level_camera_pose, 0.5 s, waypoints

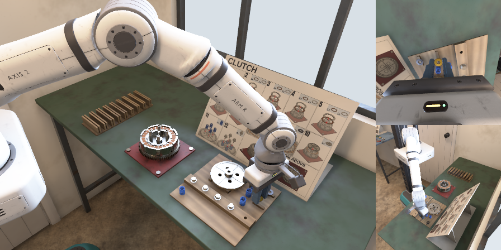R 197 625 484, 0 100 0, -81 0 -59, 20. Camera 672, 0 62 78, 100 -1 0
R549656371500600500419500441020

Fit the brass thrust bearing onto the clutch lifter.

R515642398500600500400500495000
